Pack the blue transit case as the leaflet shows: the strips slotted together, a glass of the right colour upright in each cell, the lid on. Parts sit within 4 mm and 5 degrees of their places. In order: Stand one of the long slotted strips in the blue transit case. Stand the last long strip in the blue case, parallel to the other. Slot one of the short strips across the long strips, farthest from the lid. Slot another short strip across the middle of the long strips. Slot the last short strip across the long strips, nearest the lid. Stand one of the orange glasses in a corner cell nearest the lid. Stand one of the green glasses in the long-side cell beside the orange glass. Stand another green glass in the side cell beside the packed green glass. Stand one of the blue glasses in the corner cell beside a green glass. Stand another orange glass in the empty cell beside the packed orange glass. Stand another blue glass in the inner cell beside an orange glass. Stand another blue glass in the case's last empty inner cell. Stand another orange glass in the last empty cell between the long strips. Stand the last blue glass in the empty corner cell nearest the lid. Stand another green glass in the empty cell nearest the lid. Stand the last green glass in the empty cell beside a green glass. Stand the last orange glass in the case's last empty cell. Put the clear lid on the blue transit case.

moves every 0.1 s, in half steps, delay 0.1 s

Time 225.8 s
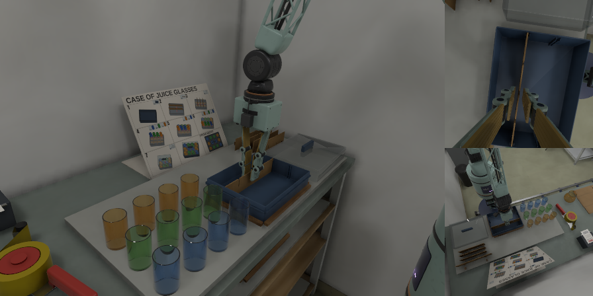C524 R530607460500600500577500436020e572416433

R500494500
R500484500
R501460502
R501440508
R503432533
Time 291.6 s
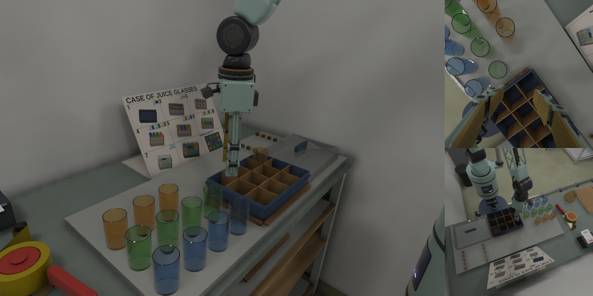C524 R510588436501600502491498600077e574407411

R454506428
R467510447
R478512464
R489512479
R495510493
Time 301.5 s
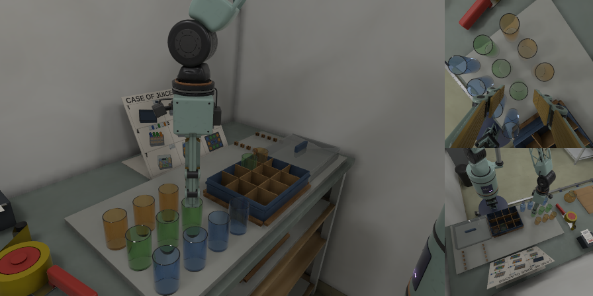C524 R487591405500600500490500600077e559414393

R500508500
R500516500
R500530500
R502538499
R500536500
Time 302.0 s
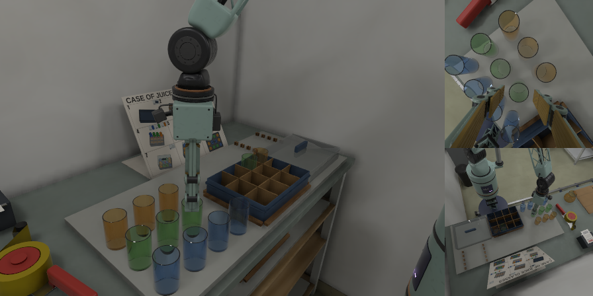C524 R487596405500600500490500600077e557416393

R500526500
R502514499
R500510500
hold
R500500500
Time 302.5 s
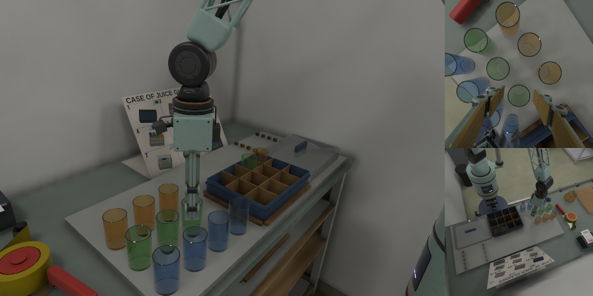C524 R487601405500600500490500600077e553419394

hold
hold
R500500500500500500466
hold
hold
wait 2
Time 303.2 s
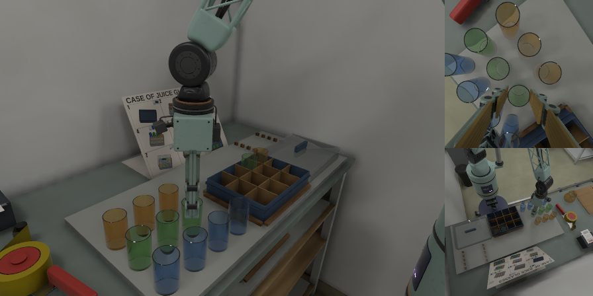C524 R487601405500600500490500600053e553419394

hold
R500498500
R500490500
R500476500
R501454502
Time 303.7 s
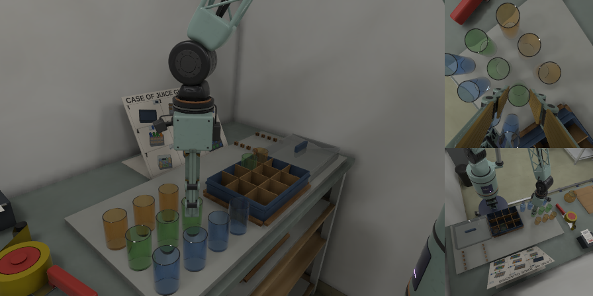C524 R487600405500600500490500600052e553419394

R502434506
R513414521
R523410538
R535424563
R543448582
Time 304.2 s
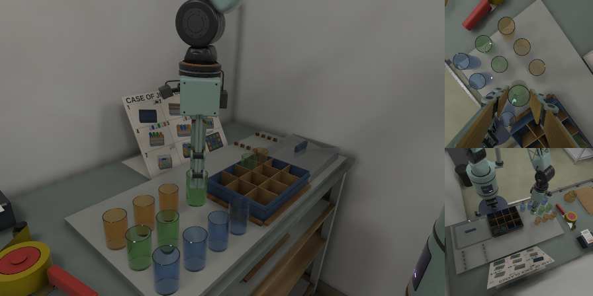C524 R491580411499600500490500600052e566409394

R550474594
R555488599
R555496600
R555500599
R555502599
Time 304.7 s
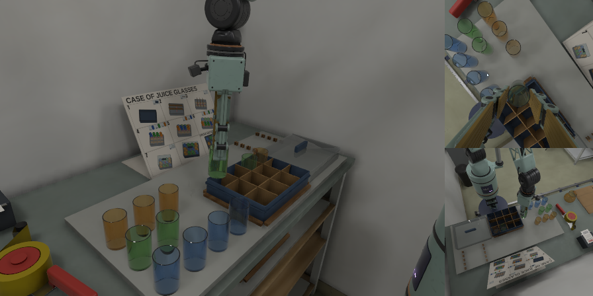C524 R504575435499600498490501600052e578403406

R555502599
R550502587
R542506574
R529508553
R517512536
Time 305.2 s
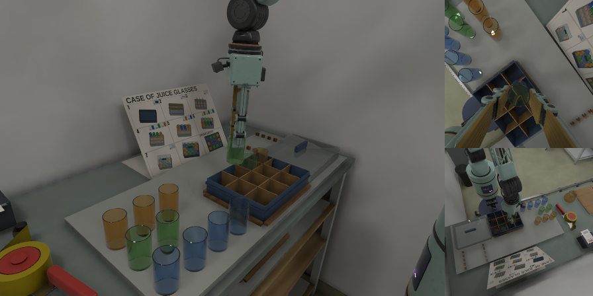C524 R517575457499600498490501600052e585403418

R510510518
R503510507
hold
hold
hold
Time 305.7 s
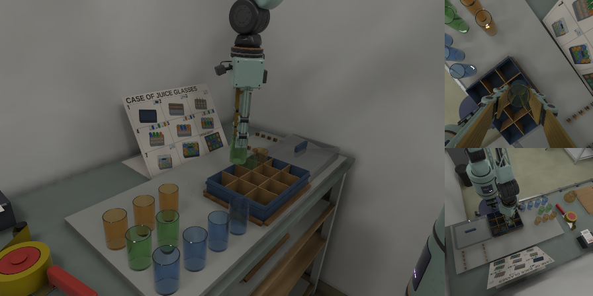C524 R518578461500600500490500600052e584404421

R500508500
R500518500
R500536500
R500548500
R500562500
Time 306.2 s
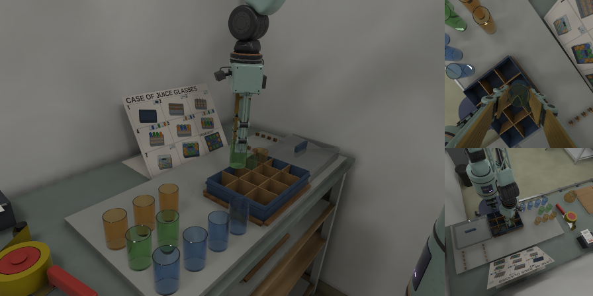C524 R518583461500600500490500600052e582405422

R500564500
R500558500
R500548500
R500532500
R500520500
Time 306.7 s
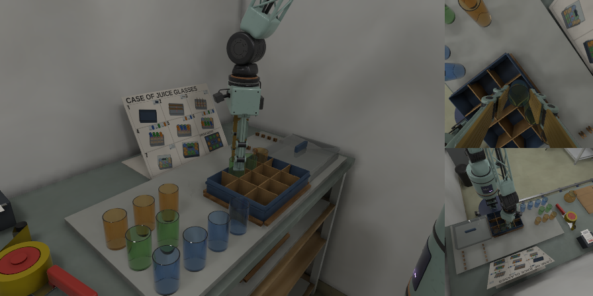C524 R518598461500600500490500600052e573413428

R502508499
R502506499
hold
hold
R500500500500500500524
hold
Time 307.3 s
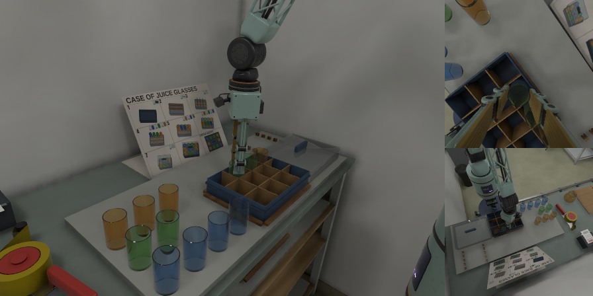C524 R518600461500600500490500600052e571415429

hold
hold
hold
hold
hold
R500492500
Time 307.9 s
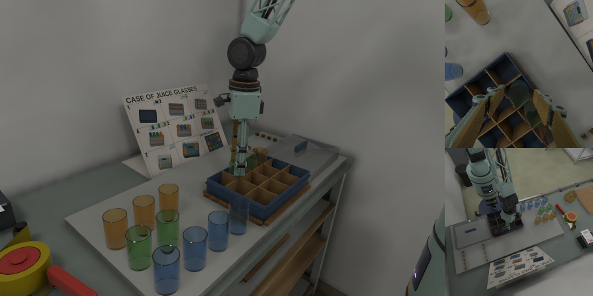C524 R518600461500600500490500600076e571415429

R499480498
R500460494
R500448485
R500452452
R499468420
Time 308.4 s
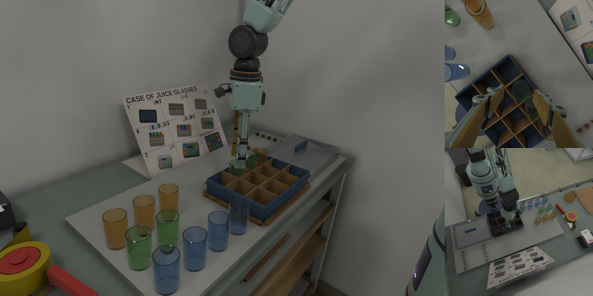C524 R518591458499600500491500600077e576410425

R497486399
R497496395
R498500392
R498500392
R499500394
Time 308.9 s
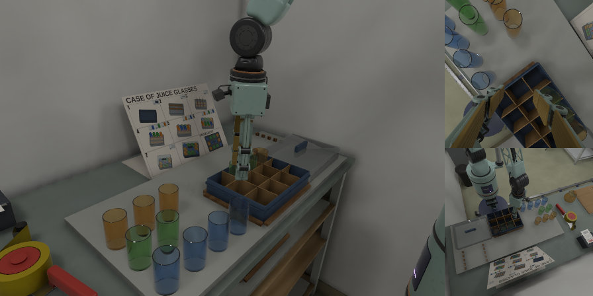C524 R518588432500600502491498600077e577405409

R500502396
R499504409
R499506426
R499512451
R500514470
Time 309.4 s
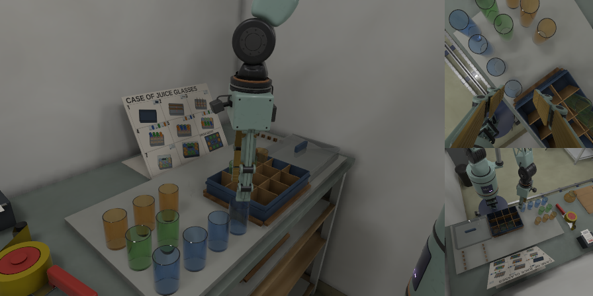C524 R517589409500600502491498600077e576403395

R501512487
R500508496
hold
hold
R500502500
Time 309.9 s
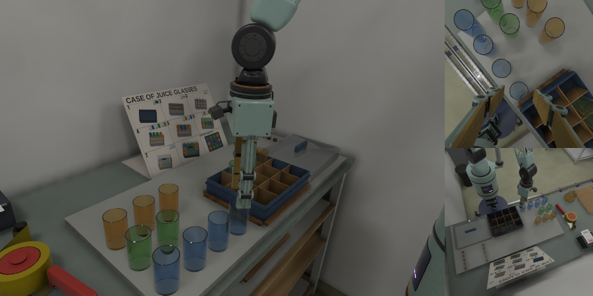C524 R517591406500600500490500600077e574404394

hold
hold
hold
R500506500
R500516500
R500530500
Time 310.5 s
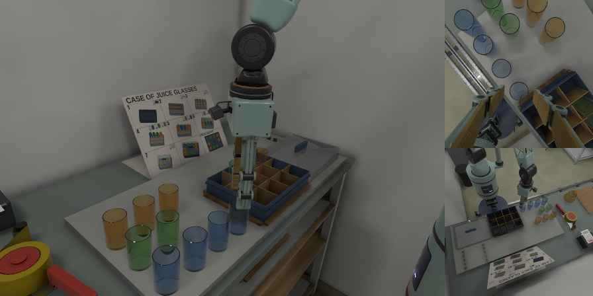C524 R517592406500600500490500600077e573404394

R500536500
R498534501
R500526500
R500514500
R500506500
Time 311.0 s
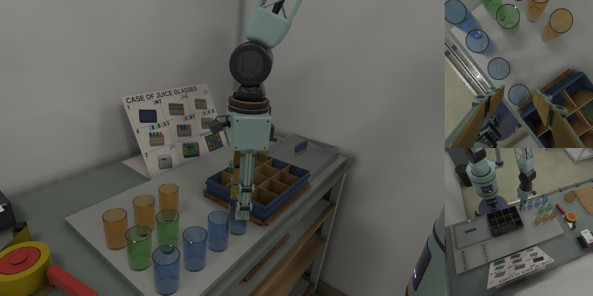C524 R517600406500600500490500600077e567409396

hold
R500502500
hold
hold
R500500500500500500466
hold
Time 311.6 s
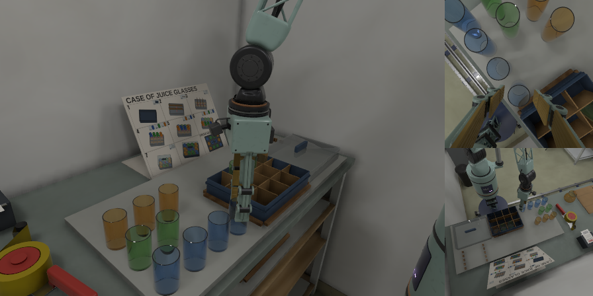C524 R517601406500600500490500600077e566409396

hold
hold
hold
hold
R500498500
R500492500
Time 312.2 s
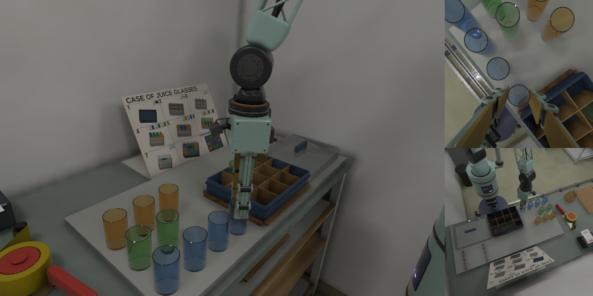C524 R517601406500600500490500600052e566409396

R500480500
R501462502
R500444504
R495424515
R492416527
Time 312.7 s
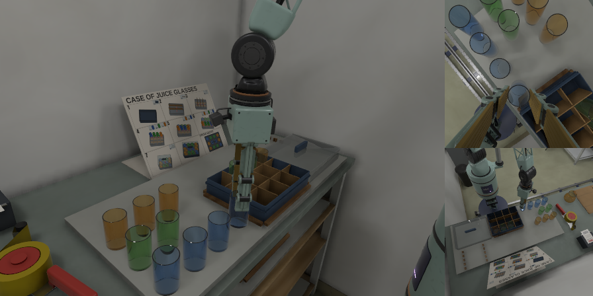C524 R518593407500600500490500600052e572405395

R488422549
R482438571
R476460588
R476480597
R475496600
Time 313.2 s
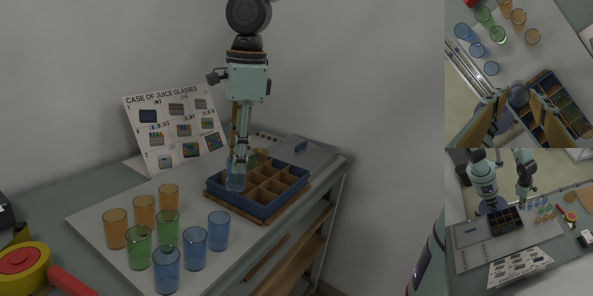C524 R514575421500600499490501600052e584399400

R478500596
R481504584
R483508568
R487510547
R493510529
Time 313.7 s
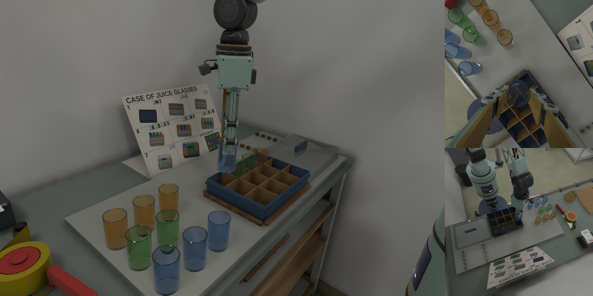C524 R508575443500600498490502600052e580403412

R497510514
R498508505
hold
hold
hold
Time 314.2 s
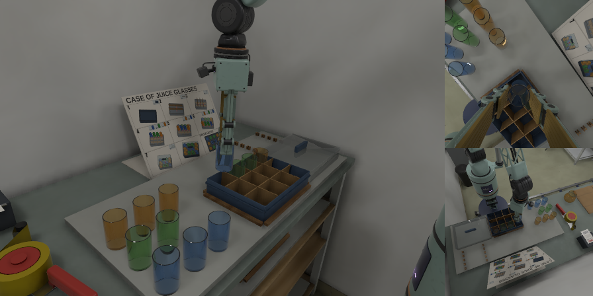C524 R507577447500600500490500600052e578405414

R500506500
R502518499
R502536499
R500550500
R500562500
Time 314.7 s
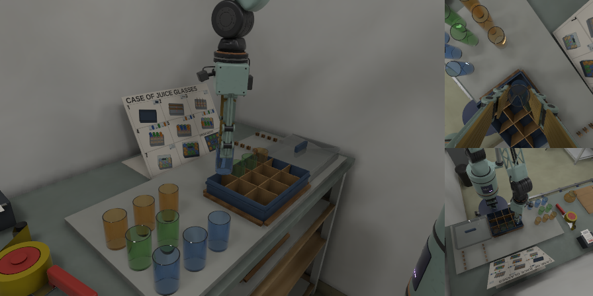C524 R507581447500600500490500600052e576406415

R500564500
R500558500
R500548500
R502532499
R500520500
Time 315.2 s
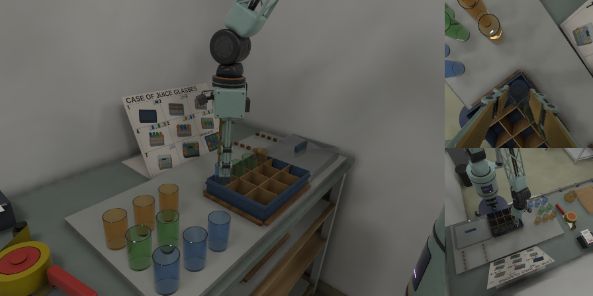C524 R507597447501600500490500600052e567414419

R500510500
R500508500
hold
hold
hold
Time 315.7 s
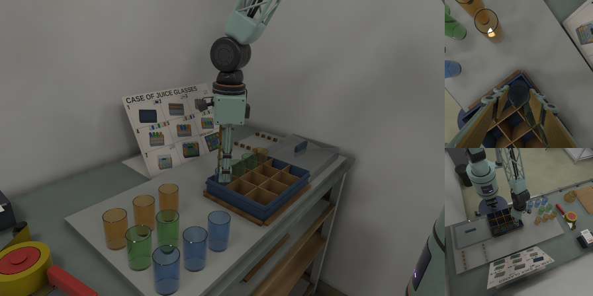C524 R507600447500600500490500600052e565416420

R500500500500500500524
hold
hold
hold
hold
hold
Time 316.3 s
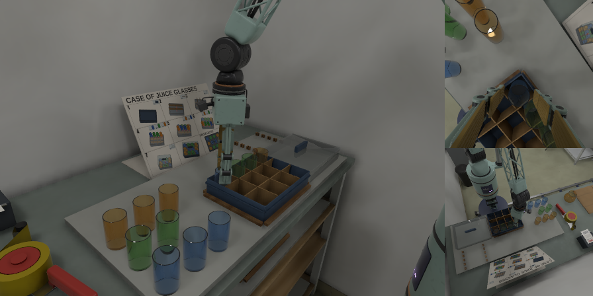C524 R507600447500600500490500600077e565416420

R500494500
R500486500
R497468497
R491450493
R474448479
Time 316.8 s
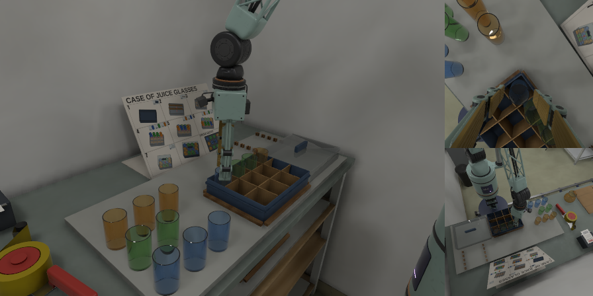C524 R507595447500600500490500600077e567414419

R444462459
R419482443
R411494433
R410500431
R411504433
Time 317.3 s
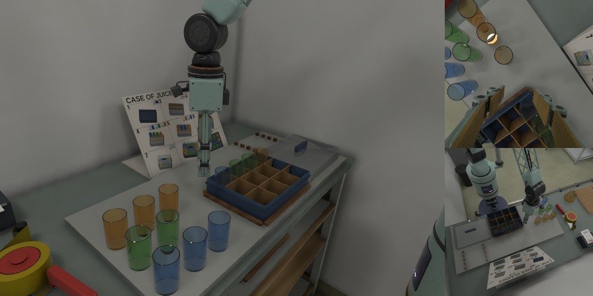C524 R490588434501600501491499600077e564414410

R418504439
R430506447
R446508460
R465512474
R479514487
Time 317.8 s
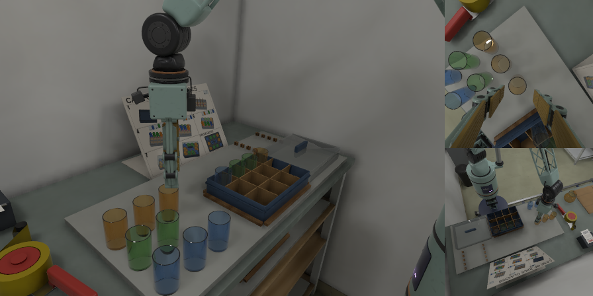C524 R472589420502600501491499600077e552421401

R491512495
R497506499
R500502500
hold
hold
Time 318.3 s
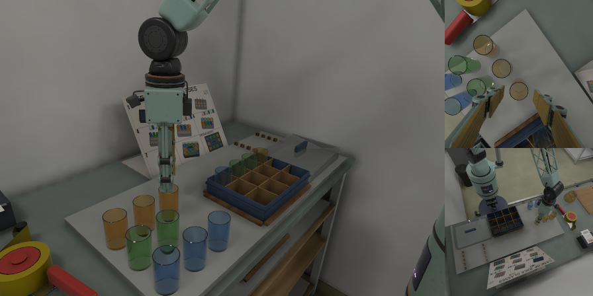C524 R470591419500600500490500600077e550422401

R500508500
R500516500
R500530500
R500538500
R500536500
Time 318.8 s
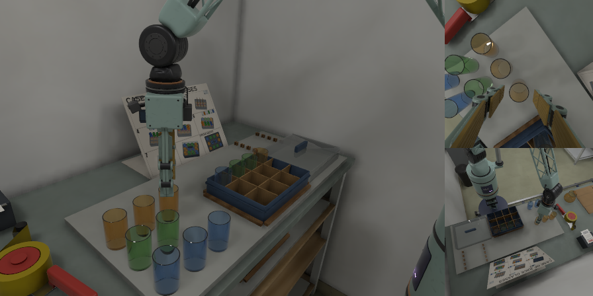C524 R470596419500600500490500600077e549424401

R502526499
R502514499
R500508500
hold
hold
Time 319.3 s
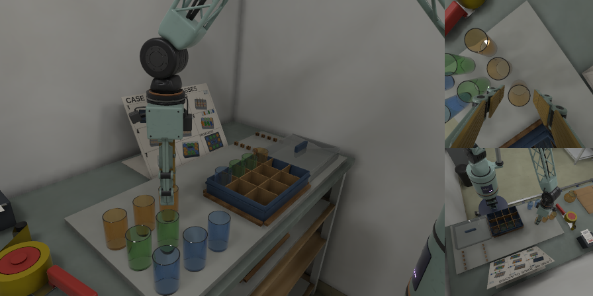C524 R470601419500600500490500600077e545427402

hold
R500500500500500500466
hold
hold
hold
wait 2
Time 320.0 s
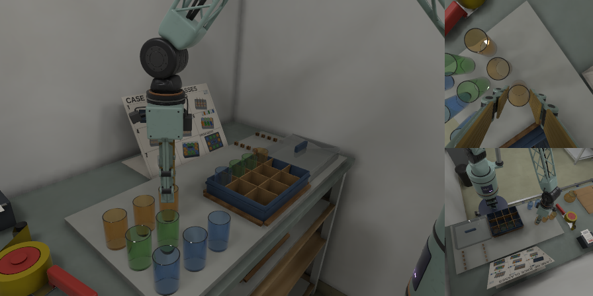C524 R470601419500600500490500600053e545427402

hold
hold
R500494500
R500484500
R503464501
R503442503
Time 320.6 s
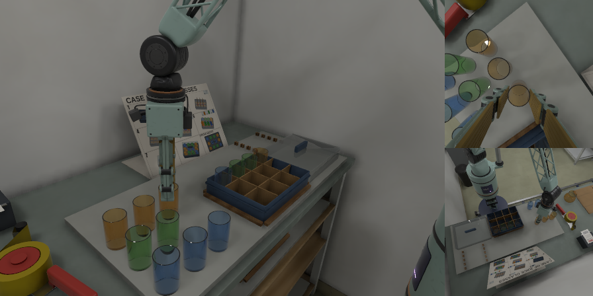C524 R470599419500600500490500600052e546426402

R513422510
R528408521
R551416533
R572436548
R586462559
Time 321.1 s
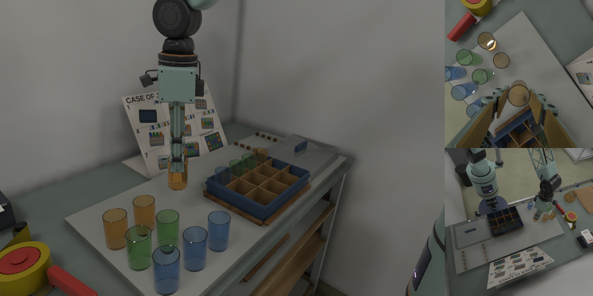C524 R478578424499600500490500600052e560414402

R592482563
R593494565
R595500566
R595502566
R597502565
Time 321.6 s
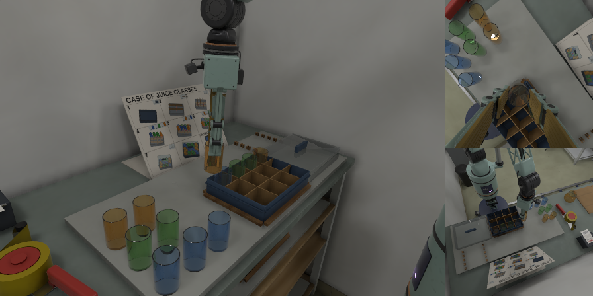C524 R502575441498600499490501600052e576405409

R597500565
R597500565
R595500566
R594502564
R595500566
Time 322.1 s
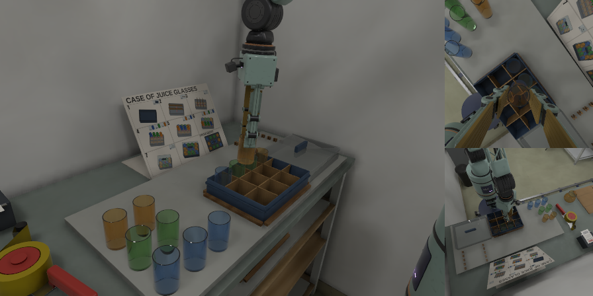C524 R527575458498600499490501600052e590400418

R595500566
R589502562
R579504554
R563506541
R545510529
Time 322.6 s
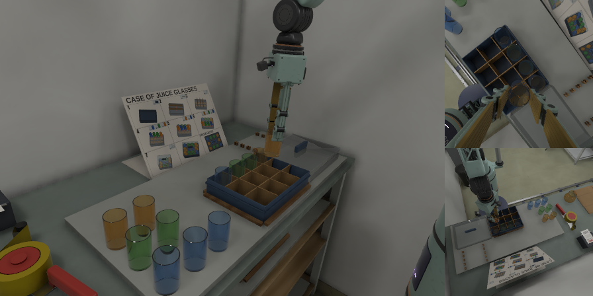C524 R549575473498600499490501600052e603397426

R526512520
R510510509
R503506503
hold
hold
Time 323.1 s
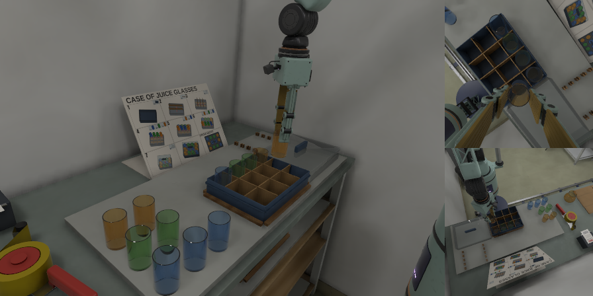C524 R554577477500600500490500600052e604397429

hold
R500508500
R500518500
R498536501
R500550500
R498562501501500502500
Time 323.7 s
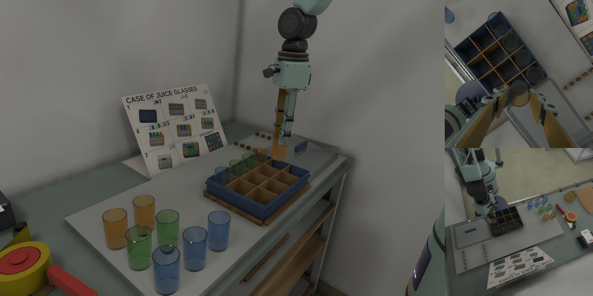C524 R554581477500600500490500600052e602399431

R500564500
R500558500
R500548500
R500532500
R500520500
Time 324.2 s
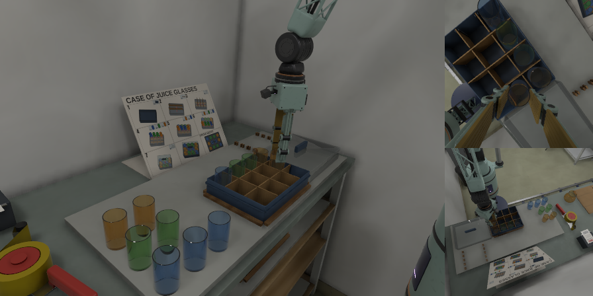C524 R554597477500600500490500600052e593407440

R500510500
R500504500
R500502500
hold
hold
R500502500500500500524
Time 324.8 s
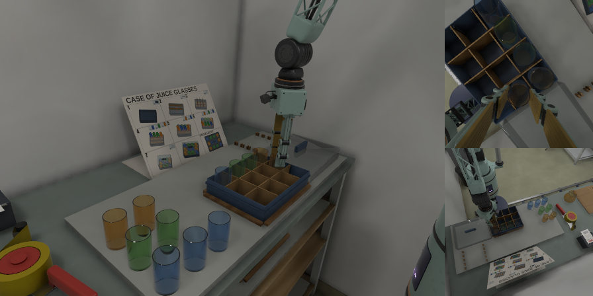C524 R554600477500600500490500600052e591409442

hold
hold
hold
hold
hold
R500494500
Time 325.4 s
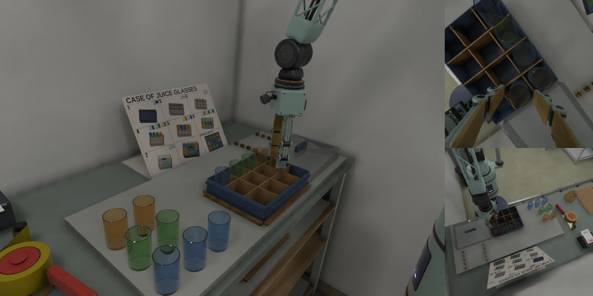C524 R554600477500600500490500600076e591409442

R500484500
R498466494
R493448488
R480446463
R460464432
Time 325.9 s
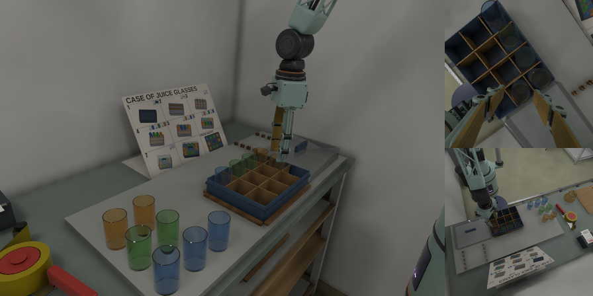C524 R553592475499600500490500600077e594405437

R448486407
R443496400
R443498400
R442500399
R442502399
